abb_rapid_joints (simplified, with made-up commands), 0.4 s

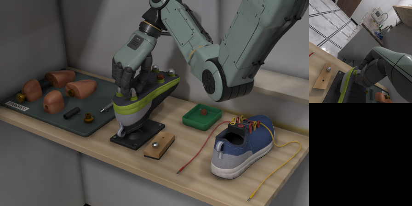R joints 34 26 85 41 -112 -100, 576 -189 976, 17 -3 -99, 20 98 0, 13, tips 19 34 149, 20 79 150, 8 52 90, -13 48 79. Torso joints 754. Camera -183 850 1647, 48 -73 -49, -85 -53 -4
MoveAbsJ [34.1,26.0,84.8,41.2,-111.9,-100.1], v10, fine, tool0;
g_MoveTo 12.7;
Set_thumb [19.2,33.8,148.8];
Set_index [20.4,79.2,150.1];
Set_middle [7.5,52.1,89.5];
Set_ring [-13.3,48.3,79.4];
Set_torso [754.4];

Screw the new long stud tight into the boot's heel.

MoveAbsJ [34.1,25.6,85.3,41.2,-111.5,-99.3], v10, fine, tool0;
g_MoveTo 1.5;
Set_thumb [19.3,42.3,148.8];
Set_index [21.7,70.7,150.3];
Set_middle [7.4,52.2,89.8];
Set_ring [-13.3,48.3,79.5];
